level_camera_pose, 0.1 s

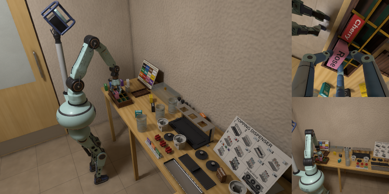R -335 1025 1768, -1 100 -7, 89 4 45, 33, tips 0 -29 147, 18 11 145, -20 12 145. Base. Camera 1130, -2 53 85, 100 5 0
R416756692499600493589504545033t500500500i500500500m500500500 B500500500

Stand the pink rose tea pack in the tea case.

R416762692499600493589504545018t500511496i499492498m499493499
